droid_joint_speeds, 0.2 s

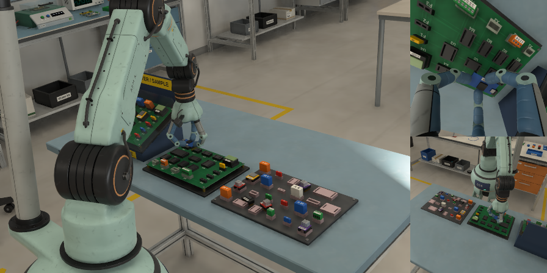R joints -28 35 94 -4 44 -59, 462 260 60, 1 1 -100, 0 100 1, 28, tips 0 -23 132, 19 10 132, -19 10 132. Torso joints 286. Base. Camera -464 -789 740, 62 66 -43, 69 -71 -9

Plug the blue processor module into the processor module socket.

[-0.22, 0.21, -0.18, -0.04, -0.02, 0.25, 0.91, 0.000, 0.000, 0.000, 0.000, 0.000, 0.000, 0.000, 0.000, 0.000, 0.000, 0.000, 0.000, 0.00]
